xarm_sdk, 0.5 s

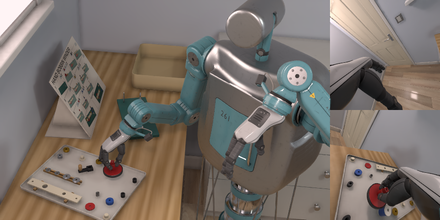R 390 -313 85, 0 0 -100, 95 -31 0, 8, tips 16 36 124, 24 59 125, 5 58 125. L 426 267 504, 0 0 -100, -100 0 0, 96, tips 15 12 123, 21 -106 124, 4 -106 125. Base. Camera 1133 766 1188, -56 -62 -55, -76 65 5
right.set_servo_cartesian([390.1, -313.1, 84.7, 179.8, -0.3, 71.9])
right.set_gripper_position(71)
right.move_thumb(15.5, 35.6, 123.8)
right.move_index(24.2, 58.9, 125.4)
right.move_middle(5.2, 58.3, 124.9)
left.set_servo_cartesian([425.8, 266.6, 503.6, 179.9, -0.1, -90.0])
left.set_gripper_position(850)
left.move_thumb(15.2, 12.0, 123.1)
left.move_index(21.2, -105.7, 124.2)
left.move_middle(4.1, -106.2, 125.3)
base.move(0.0, 0.0, 0.0)

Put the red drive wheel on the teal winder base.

right.set_servo_cartesian([336.6, -384.2, 148.4, 179.9, -0.1, 74.7])
right.set_gripper_position(0)
right.move_thumb(16.6, 59.6, 114.8)
right.move_index(21.2, 44.9, 120.4)
right.move_middle(5.6, 47.8, 119.3)
left.set_servo_cartesian([425.7, 266.5, 503.7, 180.0, -0.1, -90.0])
